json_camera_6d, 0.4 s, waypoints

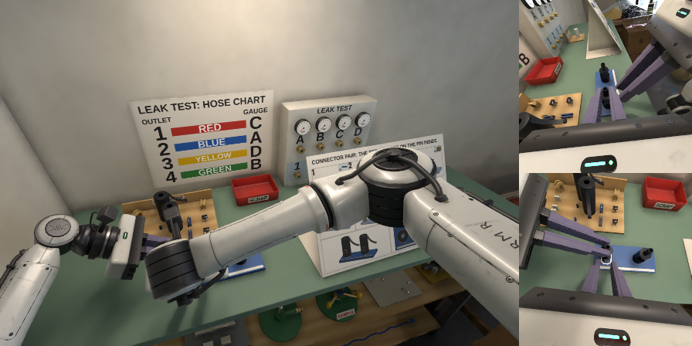R -136 219 542, -11 38 92, 98 -12 17, 24. L -156 188 566, 82 29 49, 28 55 -79, 16. Base. Camera 553, 0 -83 -56
{"right": {"position": [-0.136, 0.219, 0.542], "rotation": [-0.174, -0.917, 0.359, 0.979, -0.120, 0.168], "gripper": 0.024}, "left": {"position": [-0.156, 0.188, 0.566], "rotation": [0.497, -0.786, -0.367, 0.280, 0.546, -0.790], "gripper": 0.016}, "base": [0.000, 0.000, 0.000]}

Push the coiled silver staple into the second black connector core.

{"right": {"position": [-0.136, 0.220, 0.541], "rotation": [-0.174, -0.918, 0.358, 0.979, -0.120, 0.168], "gripper": 0.018}, "left": {"position": [-0.156, 0.188, 0.566], "rotation": [0.505, -0.781, -0.367, 0.270, 0.548, -0.792], "gripper": 0.016}, "base": [0.000, 0.000, 0.000]}
